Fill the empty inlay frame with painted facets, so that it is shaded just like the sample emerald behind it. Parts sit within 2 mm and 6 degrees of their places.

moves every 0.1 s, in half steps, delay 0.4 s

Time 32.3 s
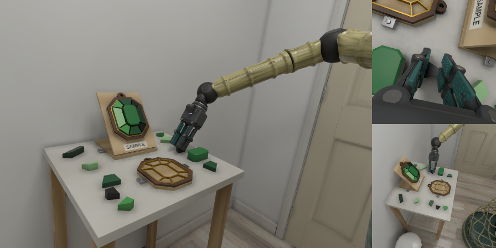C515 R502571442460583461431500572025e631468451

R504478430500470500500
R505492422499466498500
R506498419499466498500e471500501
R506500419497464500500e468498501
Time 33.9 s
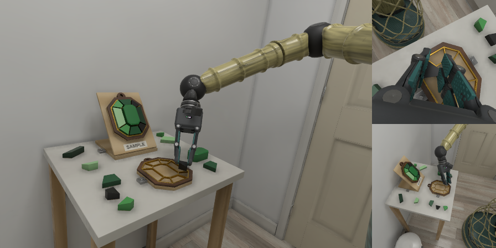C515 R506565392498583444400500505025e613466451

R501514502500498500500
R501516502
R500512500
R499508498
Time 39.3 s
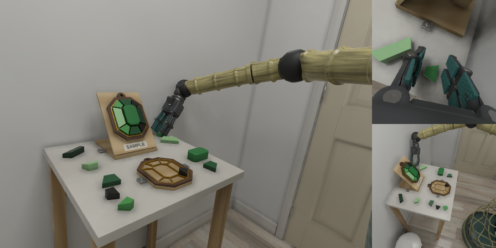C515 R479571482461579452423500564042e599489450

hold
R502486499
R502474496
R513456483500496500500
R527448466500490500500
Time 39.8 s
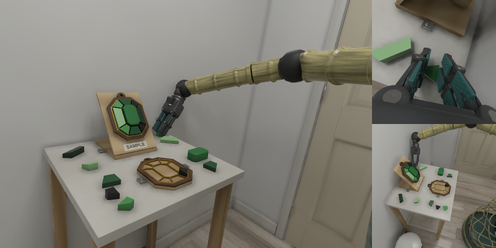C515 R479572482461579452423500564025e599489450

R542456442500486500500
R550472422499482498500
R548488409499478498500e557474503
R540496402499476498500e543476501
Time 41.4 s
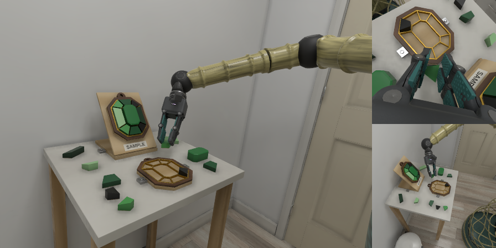C515 R488561417489579439402500519025e606475451

R485510476
hold
R500498500
hold
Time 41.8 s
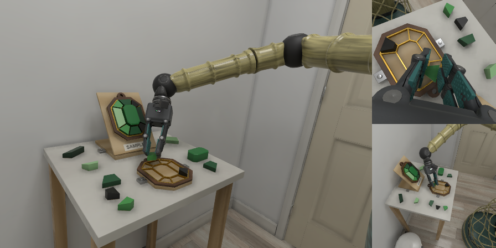C515 R480565400498579439400501505025e592477448

R499500498
R500506500500500503500
R503512500
R503512500
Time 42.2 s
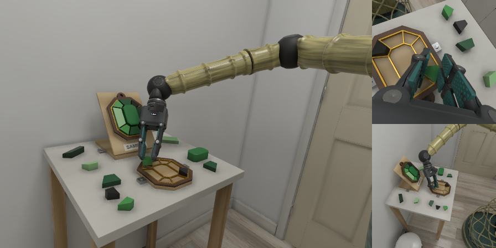C515 R479565398498579438400501504025e591478448

R500512500
R499510498
R499508498
hold
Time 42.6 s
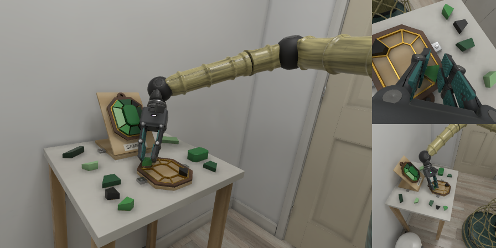C515 R479567398497579438400500504025e592479448

R500502500
hold
hold
R500500500500500500510
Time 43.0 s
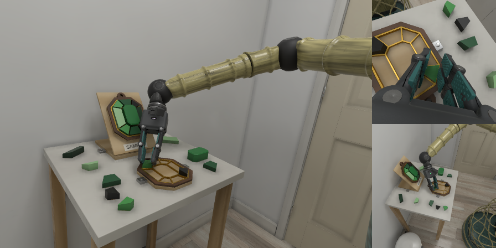C515 R479569398497579438400500504025e592480448

hold
hold
hold
R499490498
R499476498
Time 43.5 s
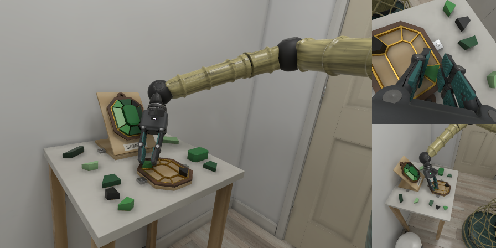C515 R479569398497579438400500504035e592480448

R489466495503500500508
R470464489507502500500
R442474485512506499500e446460480
R416490482518508497500e418462468
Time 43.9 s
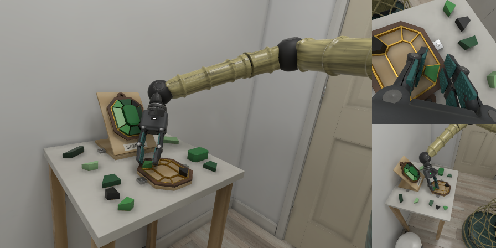C515 R479568398497579438400500504035e592479448

R397498488522508496500e401468458
R390502495523510498500
R389502511524510500500
R390502522526510498500
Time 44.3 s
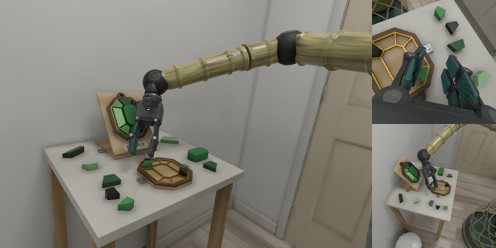C515 R470562396496582443400500507043e581472444

R393502536526512498500
R400508545525512497500e407496436
R407512555525512497500e410504434
R413514560525510497500e415514433
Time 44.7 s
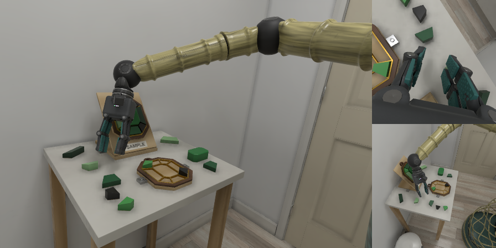C515 R447562397495591459401500513043e559468433

R428516557522508496500
R447514546518508497500
R469512529512506499500
R488506514
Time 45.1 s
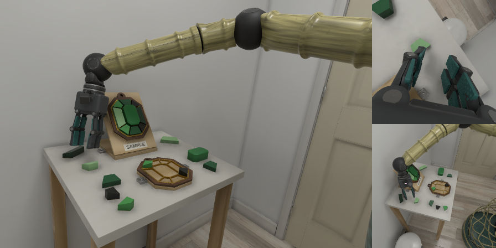C515 R425564407495597475402501522043e539470419

hold
hold
hold
hold
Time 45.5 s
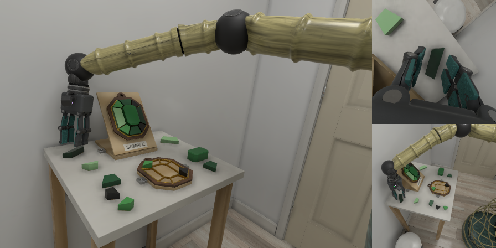C515 R415567415497599485403501526043e531474411

hold
R501500502
hold
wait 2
R501512502500498500500
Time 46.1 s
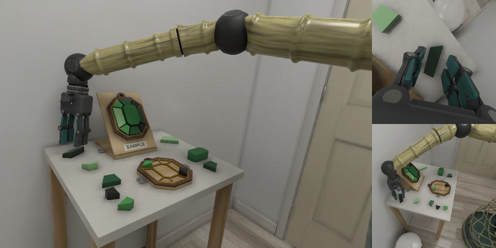C515 R415567415496599486403500526043e531474412

R502524503
R501528502
R500522500
R502514499
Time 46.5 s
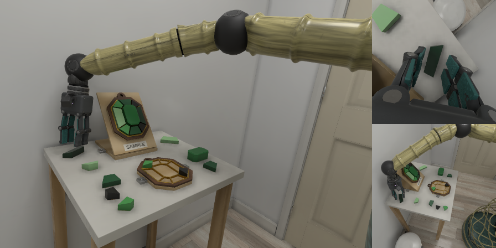C515 R415568416496599486403500525043e531474412

R502508499
hold
hold
R500500500501500502460
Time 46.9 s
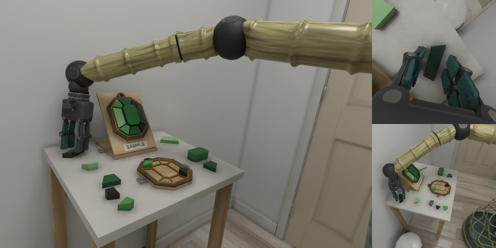C515 R415573416496599486403500525043e531478412

R500500500501500502460
R500500500500500500460
R500498500500500500471
hold
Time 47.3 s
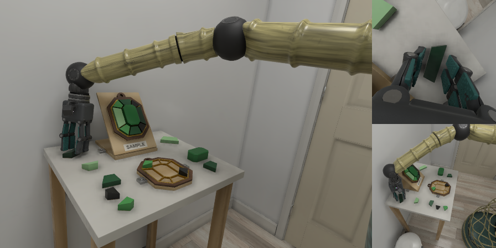C515 R415573416496599486403500525043e531478412

hold
hold
R499488498
R500474497
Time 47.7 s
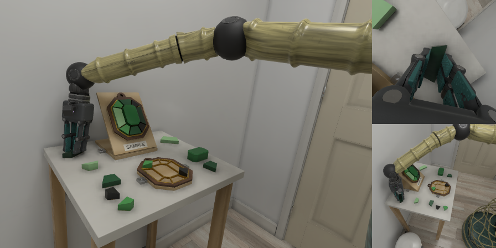C515 R416573416496599486403499525025e531477412

R507456493500506500500
R513448483499516498500
R521460475499524498500
R529476469500532500500e528442515
R538490468500536500500
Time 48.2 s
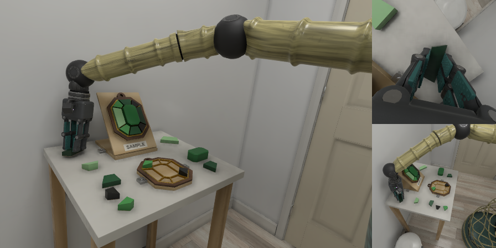C515 R416570416496599486403499526025e533474413

R540496466499536498500
R542500470499538498500
R542500472499538498500
R544498476500538500500
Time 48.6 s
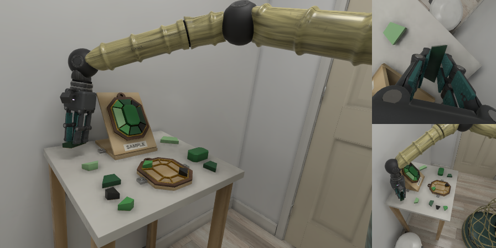C515 R421562410493599488411499545025e538461416

R546498479500538500500e523444498
R548498481499538498500e521446495
R549498482499536498500e520448493
R551498485499536498500
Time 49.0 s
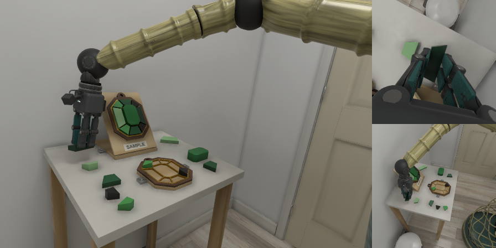C515 R430562404490599490427499568025e544451418

R553498489499538498500
R555498490499538498500
R553500491500538500500
R555500495500538500500
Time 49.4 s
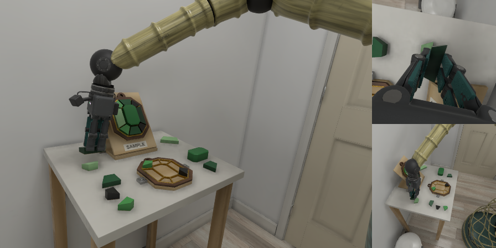C515 R441562400488599493449499586025e549439416

R556498496500538497500e511444470
R556498499500538497500e508446467
R557498501499536498500e508448467
R558498502499536498500e508450467
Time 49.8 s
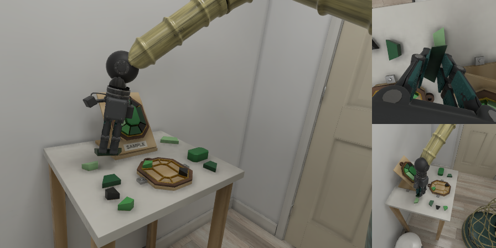C515 R453562398486599497477500597025e553427413

R560498504500538500500e507452465
R558500505502538499500
R558500505500538497500
R559500507499538498500
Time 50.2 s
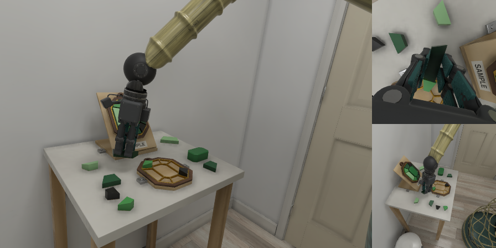C515 R465562398486599500505500600025e555416405

R561500510500538500500
R564500510500538500500
R561500510500536497500
R559504510500536497500
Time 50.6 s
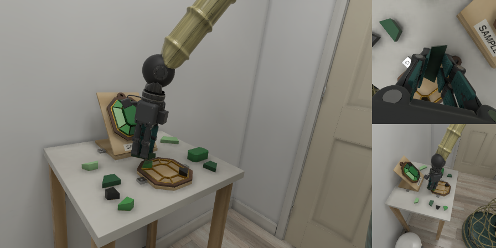C515 R478562399487599504534500594025e556406398

R555506512499534498500e490480463
R544506510500526500500e492486471
R532504507500520500500
R517504503
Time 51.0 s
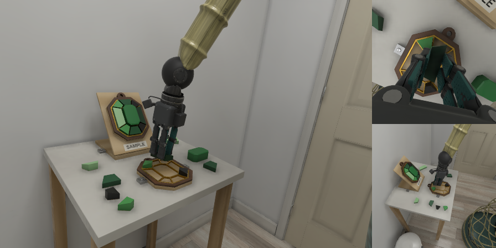C515 R492562401489599508559500581025e556400390

hold
R500500500502500499500
hold
hold
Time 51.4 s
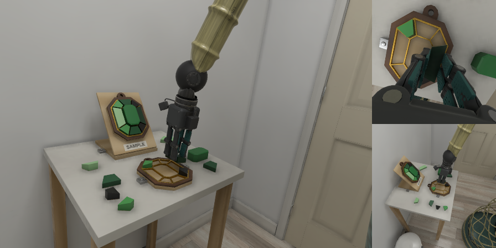C515 R501564403491599509573501569025e555397386

R503502498
R505504496500502500500
R503512498
R502518499
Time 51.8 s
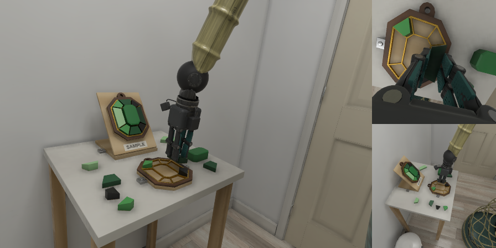C515 R501564403491599510573500568025e555397385

R500522500
R500520500
R499514498
R499510498
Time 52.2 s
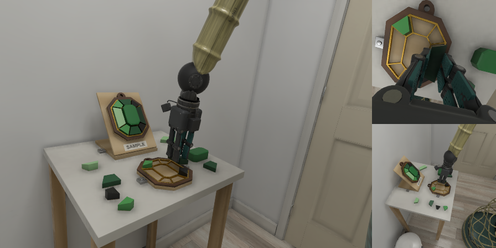C515 R501566403491599510574500568025e552399384

R500510500
R500508500
R500504500
hold
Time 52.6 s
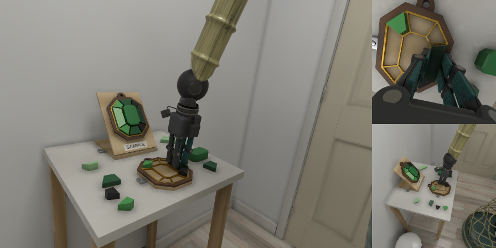C515 R501569403491599510573500568025e549401384

hold
R500502500500500500510
hold
hold
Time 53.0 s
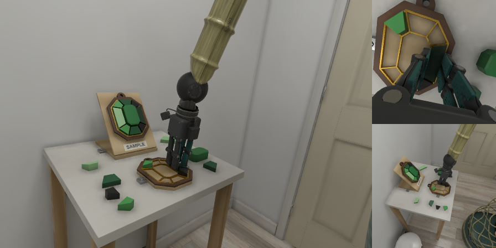C515 R501571403491599510573500568025e548402384

hold
R500490500
R500474500
R502472499
